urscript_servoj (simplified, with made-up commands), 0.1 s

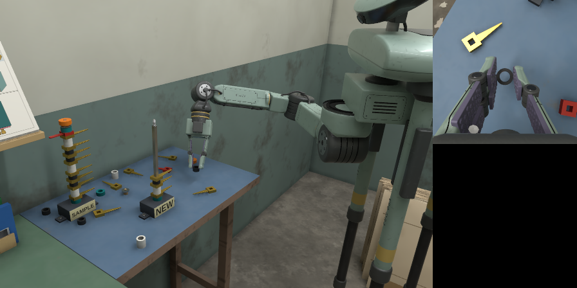R joints 83 88 -81 103 -63 88 113, 653 -141 66, 0 49 -87, 100 0 0, 22. Torso joints 592. Base. Camera 481 966 608, 9 -92 -39, -99 -11 3
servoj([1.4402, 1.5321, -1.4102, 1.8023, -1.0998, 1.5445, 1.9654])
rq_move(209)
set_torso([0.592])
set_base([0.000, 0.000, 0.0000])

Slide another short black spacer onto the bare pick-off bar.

servoj([1.3854, 1.6129, -1.3362, 1.7833, -1.0185, 1.5678, 2.0408])
rq_move(228)
